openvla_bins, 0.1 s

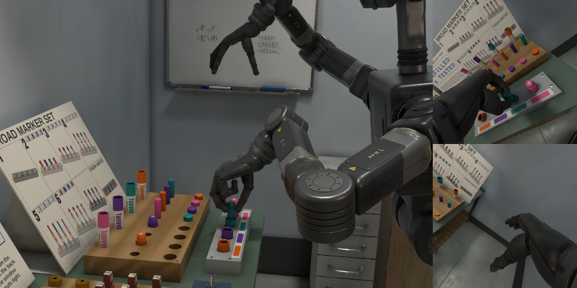R 52 -206 1591, -2 97 24, -100 -4 7, 96, tips 15 -12 123, 21 106 124, 4 106 125, -13 107 122, -28 104 102. L 34 138 1265, -6 96 26, 99 9 -12, 14, tips 15 -32 124, 23 -62 125, 6 -60 125, -10 -43 56, -22 -42 51. Base. Camera 481, 3 -97 -24

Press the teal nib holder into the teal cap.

128 128 128 128 128 128 255 128 128 128 128 128 128 128 128 128 128 128 128 128 128 128 127 130 128 128 128 128 0 128 128 128 128 128 128 128 128 128 128 128 128 128 128 128 128 128 128
